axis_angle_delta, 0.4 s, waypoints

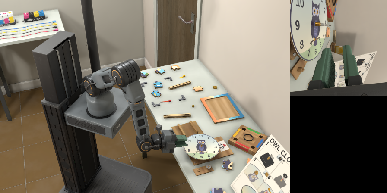R 528 -44 120, 78 60 -19, 2 28 96, 16. Base. Camera 884 -1129 1265, -35 71 -61, 90 43 -3

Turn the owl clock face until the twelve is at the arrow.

position: 1.8 1.3 0.2; rotation: -1.00 0.05 -0.05 32.2; gripper: 4.0
base: 0.0 0.0 0.0
